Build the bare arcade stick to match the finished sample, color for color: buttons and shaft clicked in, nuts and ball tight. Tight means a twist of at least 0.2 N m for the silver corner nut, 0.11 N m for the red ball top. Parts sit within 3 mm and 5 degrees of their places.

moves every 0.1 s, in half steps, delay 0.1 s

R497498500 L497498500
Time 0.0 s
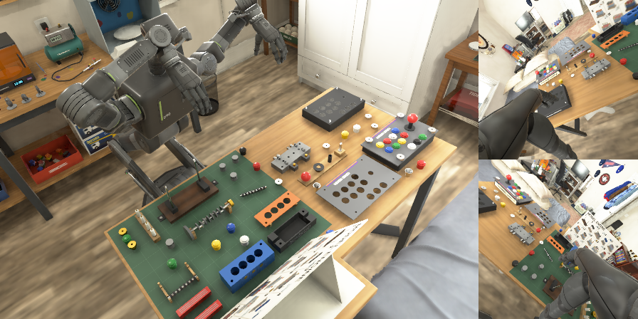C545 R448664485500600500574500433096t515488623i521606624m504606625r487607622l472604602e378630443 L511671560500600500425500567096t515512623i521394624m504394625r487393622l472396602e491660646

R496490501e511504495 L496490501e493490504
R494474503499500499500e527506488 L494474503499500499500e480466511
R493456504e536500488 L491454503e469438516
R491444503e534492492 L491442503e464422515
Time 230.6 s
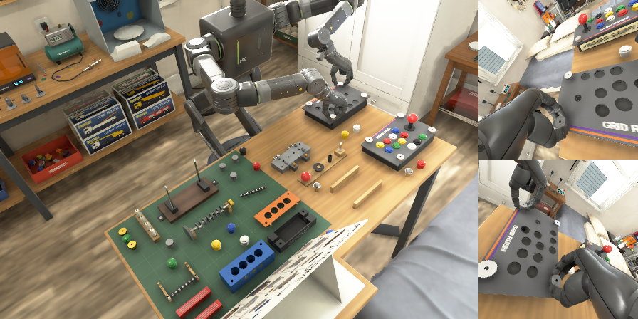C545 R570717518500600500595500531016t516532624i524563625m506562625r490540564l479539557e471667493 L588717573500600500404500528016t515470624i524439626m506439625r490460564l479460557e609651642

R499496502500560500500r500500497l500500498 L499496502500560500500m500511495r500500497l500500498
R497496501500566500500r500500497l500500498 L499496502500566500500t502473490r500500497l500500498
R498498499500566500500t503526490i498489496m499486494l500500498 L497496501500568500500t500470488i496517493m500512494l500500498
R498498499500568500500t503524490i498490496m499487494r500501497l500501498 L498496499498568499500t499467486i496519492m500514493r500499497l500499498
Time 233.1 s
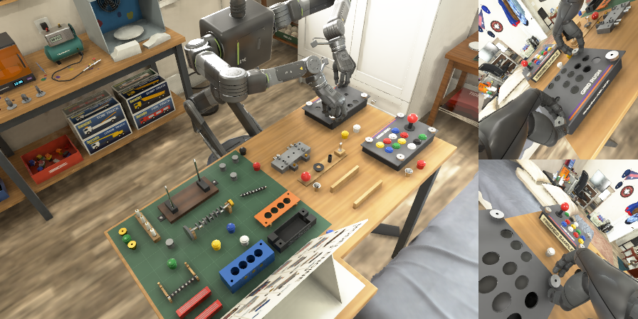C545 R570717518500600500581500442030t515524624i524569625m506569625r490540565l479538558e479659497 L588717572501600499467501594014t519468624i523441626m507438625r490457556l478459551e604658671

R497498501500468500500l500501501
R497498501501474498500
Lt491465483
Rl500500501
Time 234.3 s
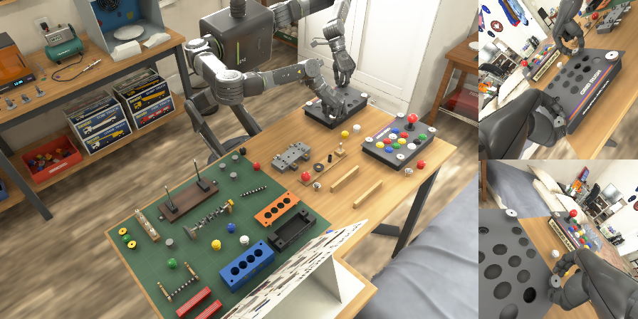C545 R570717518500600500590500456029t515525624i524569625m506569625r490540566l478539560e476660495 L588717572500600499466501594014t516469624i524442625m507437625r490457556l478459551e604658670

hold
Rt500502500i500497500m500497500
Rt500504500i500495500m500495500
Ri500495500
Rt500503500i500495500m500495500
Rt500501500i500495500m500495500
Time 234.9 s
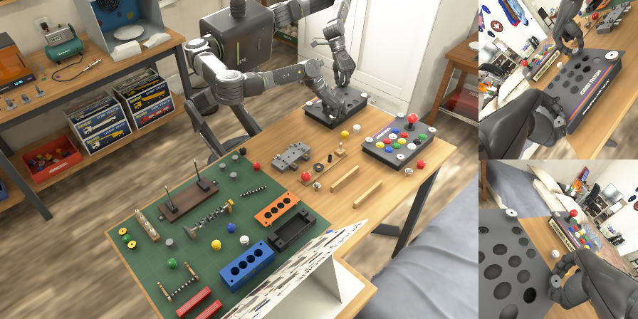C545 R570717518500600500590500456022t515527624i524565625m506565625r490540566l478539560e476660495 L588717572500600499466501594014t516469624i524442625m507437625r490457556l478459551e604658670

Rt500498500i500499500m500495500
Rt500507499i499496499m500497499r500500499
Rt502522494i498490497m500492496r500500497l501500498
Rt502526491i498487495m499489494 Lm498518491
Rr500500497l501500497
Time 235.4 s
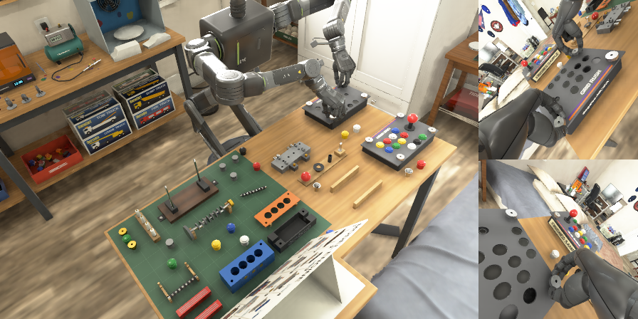C545 R570717518500600500590500456017t515529624i524562626m506562625r490540565l479539559e476660495 L588717572500600499466501594014t516469624i524442625m507437625r490457556l478459551e604658670

R499498502500506500500t503525491i498485495m499487495r500500497
R498496499500532500500m500488495r500500497l501500497
R500496500500556500500r500500497e539488521
R499498502499570502500
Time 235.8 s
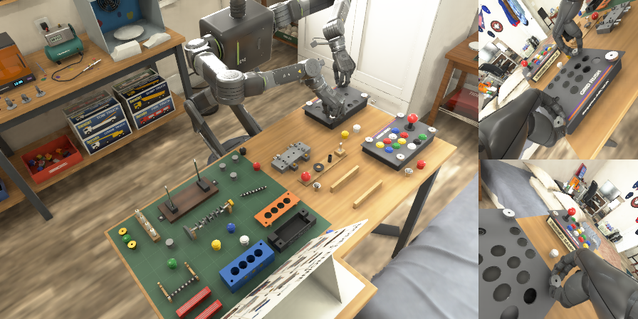C545 R570717518500600500586500449015t515530624i525561625m505560625r490540562l479539556e478660496 L588717572501600499467501594014t515469624i524443625m506437625r490457556l478459551e604658670

R499498502499572502500t504528489i496485494m500488494r500501497l500500498
R499498502500574500500t505531487i496484493m500486493l500500498
R500498500500574500500t506534485i496482493m499485493r500501497l500501498e556500538
R500498500500574500500t506535484m499484492r500501498
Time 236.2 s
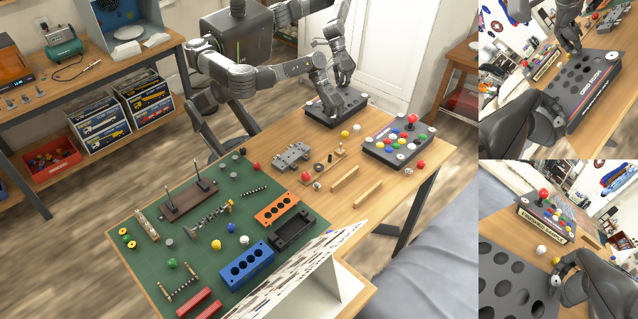C545 R570717518500600500551500414015t514530624i525560625m507560625r490541558l479539553e488659502 L588717572501600499467501594014t515468624i524442625m506437625r490457556l478459551e604658670

R500496500499566502500t507535484l500501499
R500496500499542502500r500501499l500501499 Li497513495m500520491
hold
R500498500500504500500
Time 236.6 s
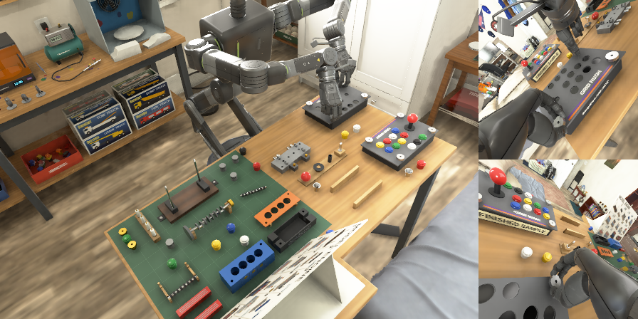C545 R570717518500600500510500401015t513530624i526559625m508560625r490542557l479541552e497660508 L588717572500600499466501594014t515468624i524442625m506437625r490457556l478459551e604658670

hold
Rt510535484i495482492r499501499l500501500
R500498500500508500500
R500496500500524500500 Lt498467485i498510496m496522489
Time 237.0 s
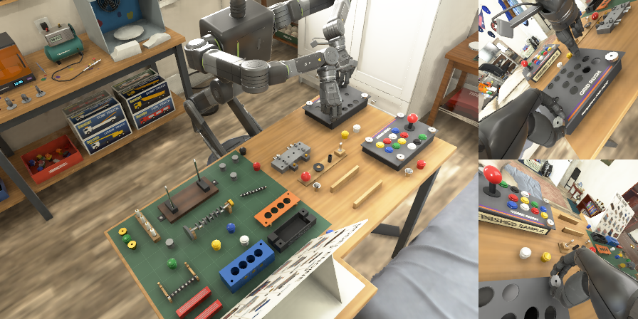C545 R570717518500600500508500400015t513530624i526559625m508560625r490542556l478541551e497660509 L588717572500600499467501594013t512468624i523445625m510436626r490457556l478459551e604658670

R500498500500536500500 Lt501468485i499505497m495523488
R499498497500540500500
R499498497500530500500t508537483i494481492m498485493 Lt506472488i499507497m496524489
Rm498486494e508496510 Lt508476488m504523490
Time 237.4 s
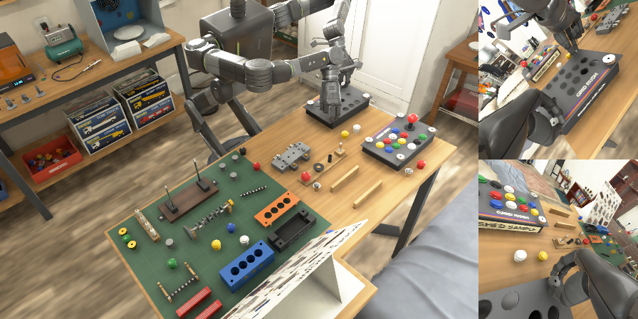C545 R570717519500600500488500401012t515530624i526558625m507557624r489543555l478542551e501662513 L587717572500600499468501595000t510457620i522452621m502435626r490457556l478459551e604658670

Rm498487495 Lt506486493m506520491
R496498495498502499500i498481492m498489495 L499498512502496501500t505494497i498506498m503519491
R496498495 L497498508m499521490
Lt504494497i498507497
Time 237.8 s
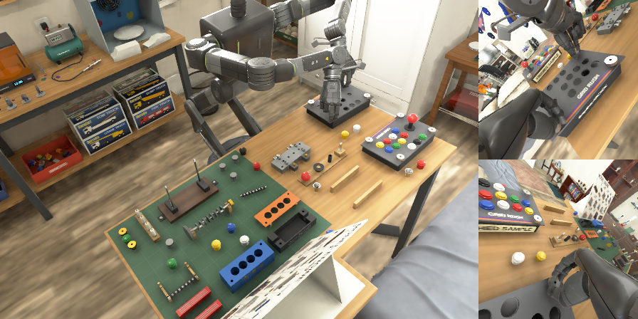C545 R570717519500600500481500402014t517528625i524559625m506556624r489543555l478542551e503661514 L588717572500600498468502595000t514440613i522455621m504437626r490457556l478459551e604658670

R497498493 Lt505493496i498508496m500522489
Lt504491496m495522489
Li497507497
Rt504540482i492481492 Lt503495498i497504499m496522490r500499498l500499499
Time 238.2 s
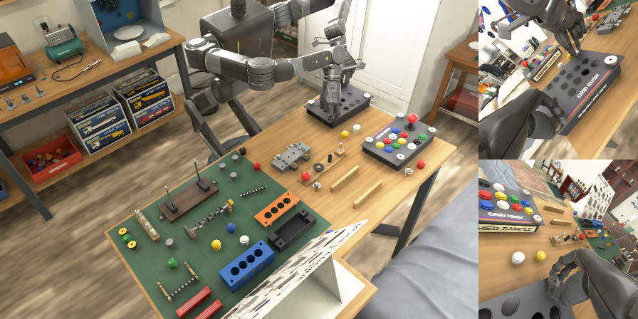C545 R570717519500600500481500402013t518529625i528558625m505556624r489543555l478542551e503661514 L588717572500600499467501594000t515441614i524457621m509437627r490457556l478459551e604658671

R499498502500500500500 L499498502500500500500t502504503i498500501m503518492l500499498
Lt501512507i499497501m505512495r500499498
Lt501518509i501495501m505506497r500499498l500499498
Rt505539481i492479490m501486493 Lt499520509i502494501m502505498r499500500l500500501
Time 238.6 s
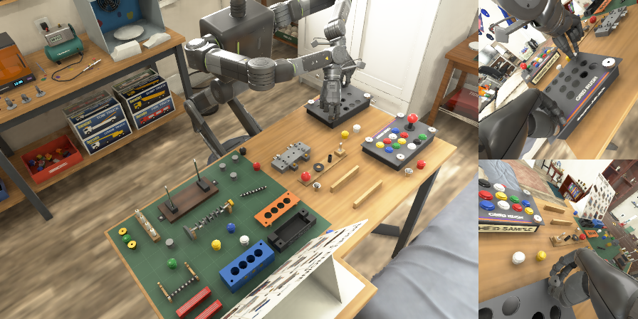C545 R571717519500600500481500402013t517530625i527559626m505558625r489543555l478542551e503661514 L588717571500600498469502595000t515440615i523454623m504441627r490456554l478458549e604658670

Lr500501503l501501503
Rt505537483i494478490m500486494 Lr500502504l501502504
Rt502519494i500487495m499493497 Lt501506502i500499500m499510495r500502504l501502504
Rt499501500i506497500m499501500 Lt503492495i498506497m498515492
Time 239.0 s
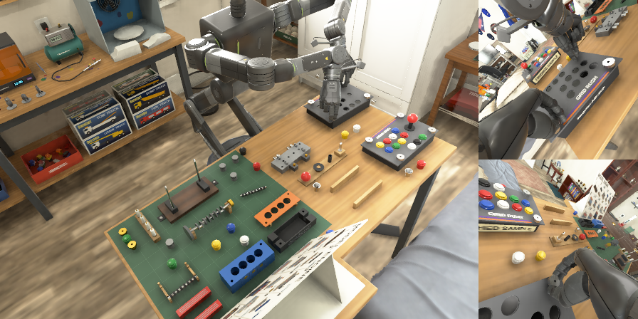C545 R570717519500600500481500402015t518529625i519562626m507558625r489543555l478542551e503661514 L588717571500600498469502595000t513449620i524451623m507440627r490457557l479459552e604658670

Rt499500500i506499500m499502500 Lt505481488i497511495m498520489l500499500
Rt499500499i503500499m499503500 Lr500499498l500499498
Rt499500499i501502499m500503500 Li496507497m499520489
R497498501t500498499i500503500m500504500 Li497505498r500499498l500500498
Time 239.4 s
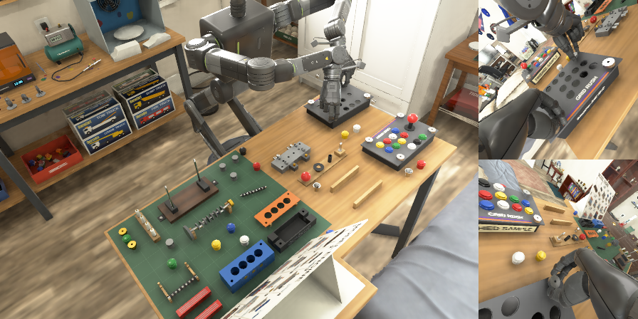C545 R571717519500600500481500402019t517527625i526562626m505560625r489543555l478542551e503661514 L587717571500600498469502595000t514446618i523457620m505441626r490458558l478459553e604658670

Rt499494499i499509500m500509500r500499502l500500502 Lt505484490
Rt499494500m500508500r500498506l501498505 Lt505483490i496507498m497521489
Rt499498500i499505499m501506500r500499504l500499503 Lm497521489r500500499
Rr501499506l500498505 Lt504486492i498507497m497519491r500499498l500499499
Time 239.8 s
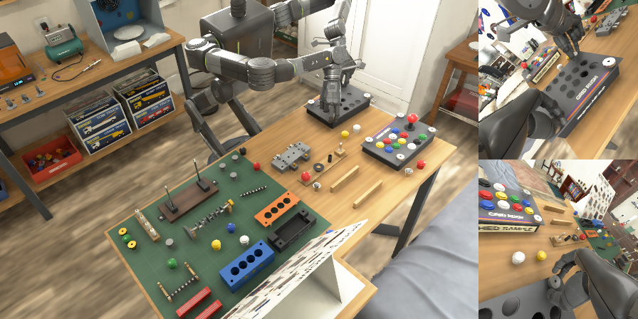C545 R571717519500600500481500402032t516522624i525570626m505568625r490542558l478541553e503662514 L588717571500600498468502595000t514446618i523456622m508441626r490457557l478459551e604658670

R497490501t499502500i499500500r500499505l500499504 L499490502t506484491i499510495m497520490
R497478501r500499505l501499503 L499476502t506482489m498521488
R497476501r500500502 L501466503
Rr500500501l501500501 L501464506t507482489i499510495r500500501
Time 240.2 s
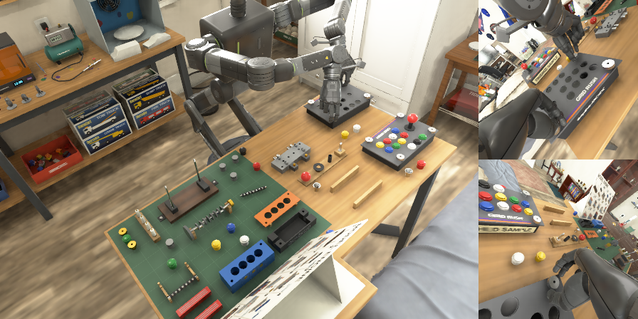C545 R570716519500600500481500402033t515523624i524571625m506570625r490540565l478539559e502661514 L587715571500600498469502595000t512446618i520457622m504442627r490456555l478458550e604657670

Rl500500501 L498474503m499521489
Li499509495
L497496498l501500501
Lt506484491i499507497m497518490r500500499l500500499
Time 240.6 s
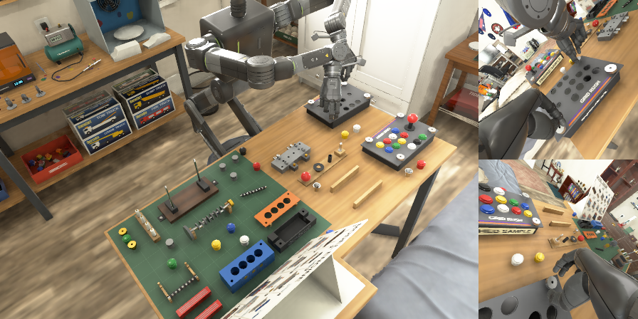C545 R571714519500600500481500402033t515523624i524571625m506570625r490540566l479539560e502660514 L588710572500600498468502595000t512447619i521458622m507443627r490456556l478458550e604656671

Lt504491496i500502500m497514493r500499498l500499498
Lt502498499i502499501m495510495
Rt500496501i499506501m500495498 Lt502506502i504496502m496506498r499499498
Rt500485502i497518502m499483486 Lt502508503i502495502m500505499r499500500l500501501
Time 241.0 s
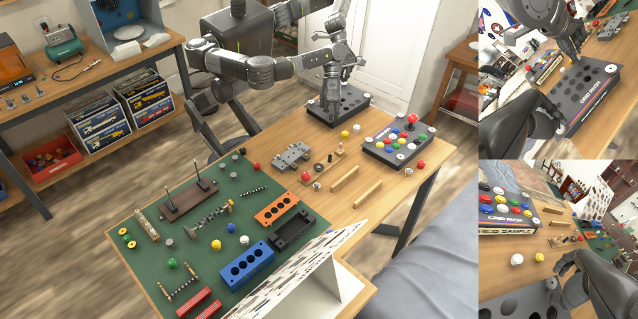C545 R570714519500600500481500402033t515523624i524571625m506570625r490540566l478539560e502660514 L588710572500600498468502595000t511448619i523456623m506443627r490456554l478457549e604656671

Rt500473500i496528500m499474465 Lm500504499r500501503l501502503
Rt501472498i495526497m500482462 Lt502505502i501497501r500502504l501502504
Rt500480497i494516496m501492468 Lr500502504l501501504
Rt500490498m501498486 Lr500501503l501501503
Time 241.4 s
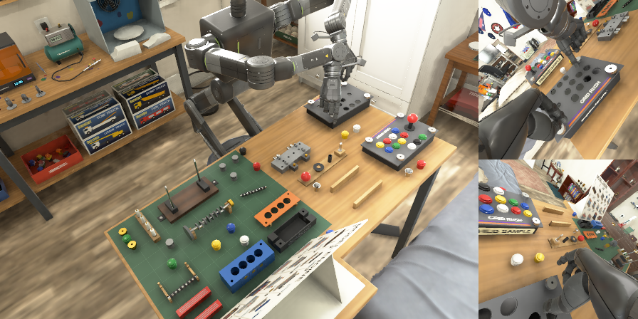C545 R570714519500600500481500402059t515498625i520599626m505545591r490540566l478539560e502660514 L588710572500600498468501595000t512452620i524453625m506445627r490457557l478459551e604656671

Rm500499493
Rm500500497
hold
R498494492500494500500t500504501i500489502 L503494507500496500500l500500501
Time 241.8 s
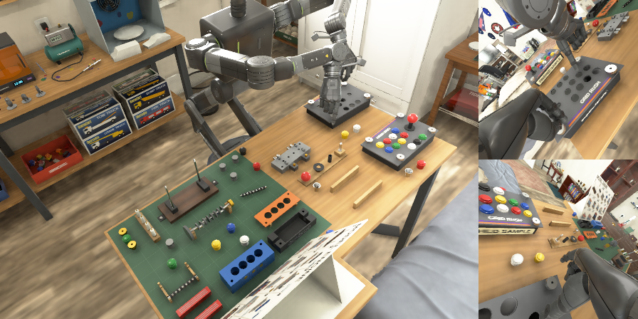C545 R570714519500600500481500402071t515488623i515605623m506543575r490540566l478539560e502660514 L588710572500600498468501595000t513452620i525452625m506445627r490458560l479460554e604656671

R497484472500482500500t500509501i500483502 L516484523500486500500r500500501
R496472445500472500500t500512501i500484501 L533472541500478500500
R495466417498466499500t500513500i500488500 L546458560501474498500
R495468400498466499500t500512500i500488500 L555452573501472498500
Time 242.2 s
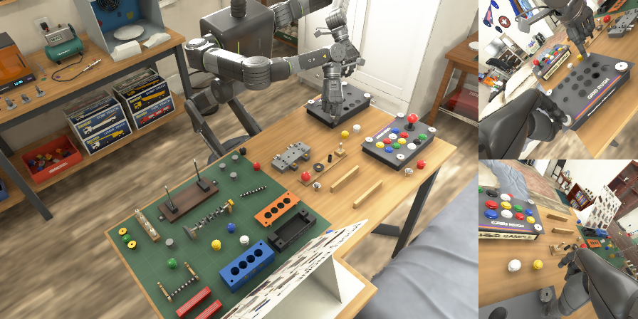C545 R571711511500600500495500400051t515499624i515588625m506543575r490540566l478539560e499658510 L593707577500600498458502591000t513452620i525452625m506445627r490458561l478460555e602658676

R495476393501466498500t500512500i500488500e447484460 L558448575500472500500
R498484392501466498500t500512500i500488500e447490464 L561448577502474501500
R498492400500464500500t500511500i500488500 L561448577503474499500
R496500416498464499500t500510500i500495500 L562450580503472499500
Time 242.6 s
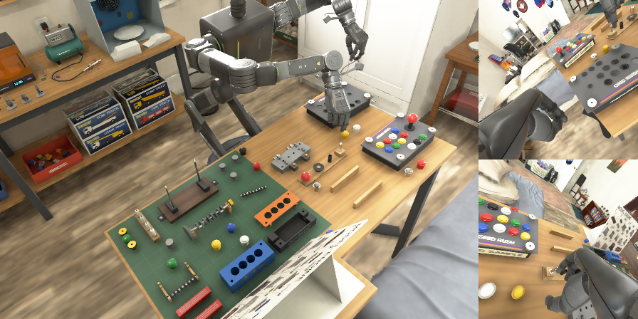C545 R570707490500600501519501402029t515514624i515573625m506543575r490540566l478539560e488655502 L605697593500600498441501581000t513453620i525452625m506445627r490458561l478460555e594665689

R497506440499466497500t500509500i500495500 L562450580503472499500
R497508464499472497500t500503500 L561454577503474499500e479530517
R498504484498484499500t501509498i501486497m500500498r500500499l501500499 L556462571502474501500i499500500
R498500496t500502500i500499500m500500499r500500501l501500500 L548472561502472501500i499500500
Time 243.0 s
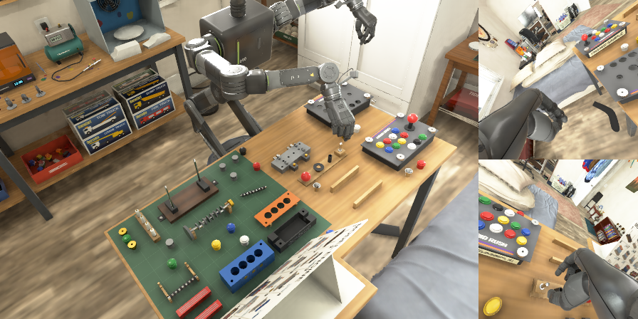C545 R570708479500600500540500408017t515523624i516566625m506543575r490540566l478539560e480657497 L618688609500600499427501568000t513453620i525452625m506445627r490458561l478460555e588672696

Rt500503499i500498499r500500501 L536482546503472499500i500501500
Rt500512497i501492497m500500498r500500498l500500498 L522490529501476498500i501500500
Rt499501501i499504501m500500501r500500499l499500500 L508494513t501503501
Rr500500501l500500501
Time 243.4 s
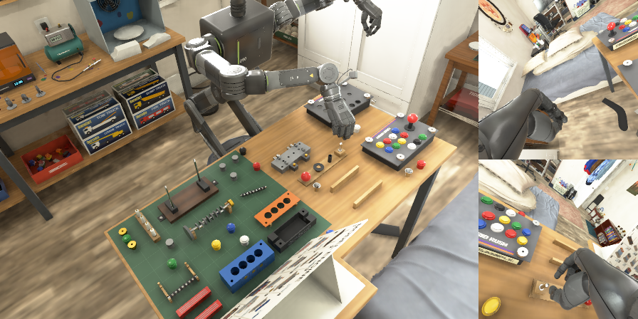C545 R570708479500600500541500409003t515532622i516557623m506543572r490540565l479539558e480657497 L625685617500600499416500554000t512453621i524453625m505445627r490458561l478460555e587674698

Rr500500501
hold
Ri500501500
R496506502
R498518503502498501500t501500500
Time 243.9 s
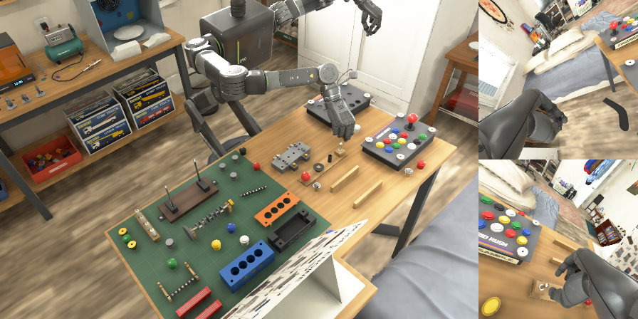C545 R570708479500600500541500409012t514527625i515566626m506543575r490540566l479539560e480657497 L625685617500600500416500554000t512454621i524453625m505446627r490458561l478460555e587674698

R496530502
R496536502
R496536502 Li500499500
R496528502
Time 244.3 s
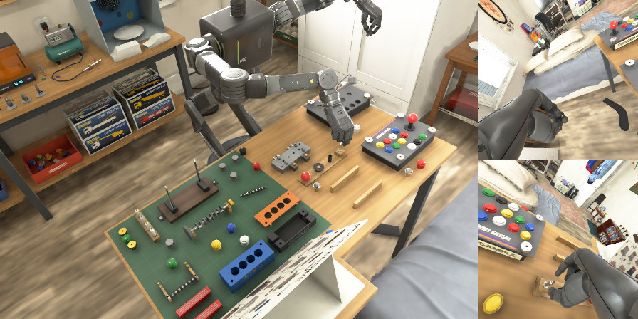C545 R570715479499600500542501409012t515527625i515566626m506543575r490540566l479539560e480660497 L625685617500600500416500554000t512454621i524453624m505446627r490458561l478460555e587674698

R497518501
R498510499e502500501
hold
hold
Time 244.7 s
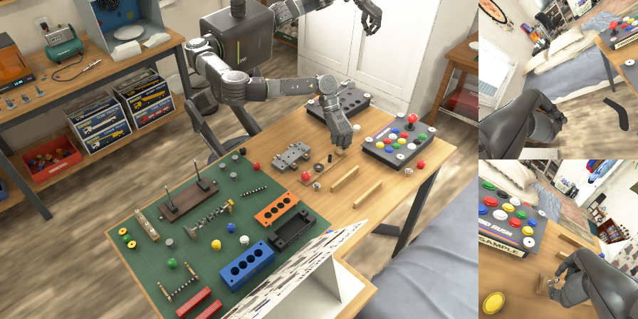C545 R570719479499600500542501409012t515527625i515566626m506543575r490540566l479539560e480663497 L625685617500600500416500554000t512454621i524455624m505446627r490458561l478460555e587674698

Li501497501m501502498
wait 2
R497498501
Rt500503500i500498500
Rt500506500i500494500 Lt501502501i501498501
Rt500506500
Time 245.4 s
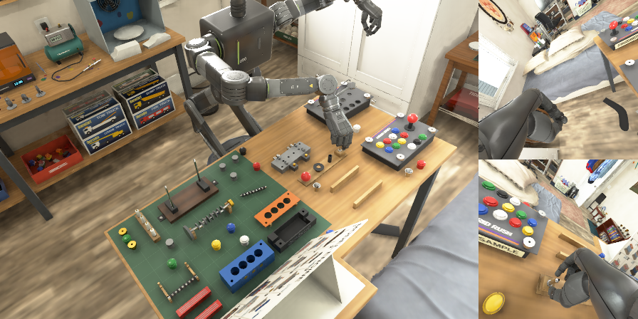C545 R570719479499600500542501409010t515529625i515565626m506543575r490540566l479539560e480662497 L625685617500600500416500554000t512454621i524454624m507446626r490458561l478460555e587674698

Rt500506500i501494500
Rt500506500i501494500
Rt500506500i501494500
Rt500506500i501494500 Lm499502499
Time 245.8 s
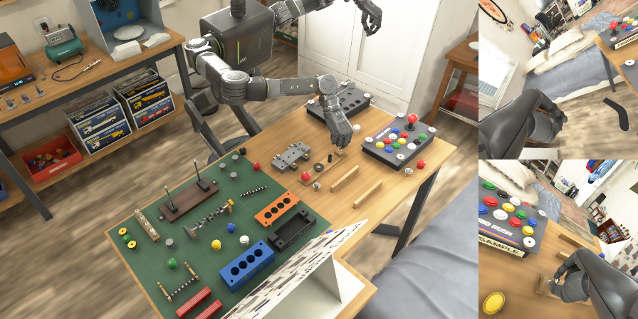C545 R570719479499600500542501409000t515536625i516558626m506543575r490540566l479539560e480662497 L625685617500600500416500554000t513454621i525452625m507445626r490458561l478460555e587674698

Rt500505498i501494498m500500499l500500499
Rt501510496i502489496m500500497r500501498l500500498
Rt501515494i502485493r500500497l501500497
Rm500500497r500500497
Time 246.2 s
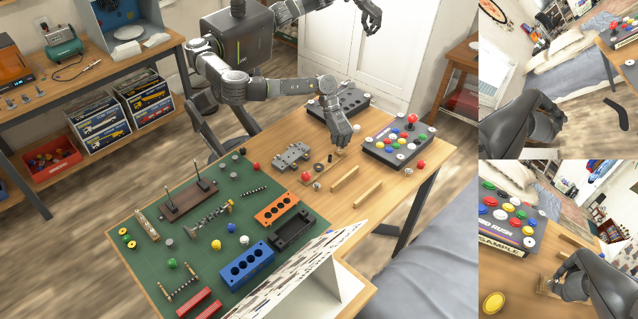C545 R570719479499600500542501409000t515537625i517556626m506543573r490541565l479539558e480662497 L625685617500600500416500554000t513454621i525452625m506445626r490458561l478460555e587674698

R497490501t501516494i502485494m500500497r500500497l501501497
R497484501t502516494m500500497r500500497 Lm500503499
R497480501m500500497r500500497l500500498
R497480501t502515495i503484494m500500497r500500497l500500498
